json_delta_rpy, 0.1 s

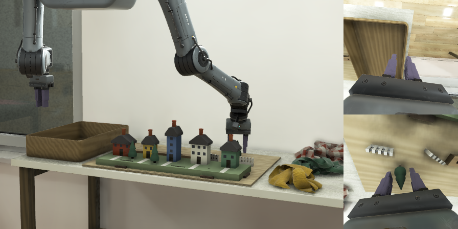R 461 -394 61, 19 7 -98, -34 94 0, 48. L 302 418 210, 0 0 -100, 12 99 0, 25. Base. Camera -1636 -990 517, 91 38 -15, 39 -92 1

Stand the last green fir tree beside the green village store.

{"right": {"position": {"x": 0.7, "y": 0.3, "z": -4.1}, "grip": 0.24}}
